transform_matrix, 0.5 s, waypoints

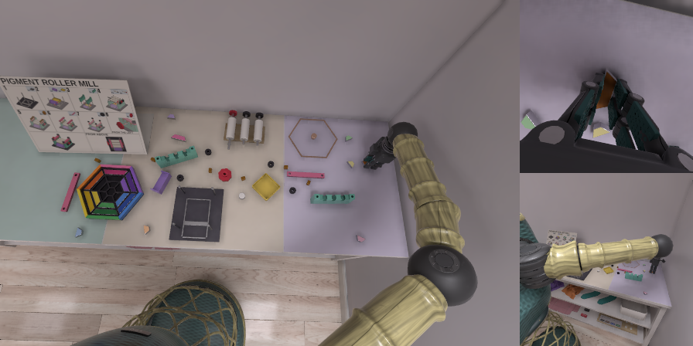R 870 -635 26, 0 0 -100, -100 -3 0, 18. Base. Camera 364 -211 1000, 36 2 -93, 18 -98 5
matrix: 0.034 -0.999 -0.003 0.870 -0.999 -0.034 -0.004 -0.635 0.004 0.003 -1.000 0.026; gripper: 0.018
base: 0.000 0.000 0.000

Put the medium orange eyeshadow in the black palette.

matrix: 0.063 -0.998 -0.004 0.865 -0.998 -0.063 -0.001 -0.619 0.001 0.004 -1.000 0.058; gripper: 0.008
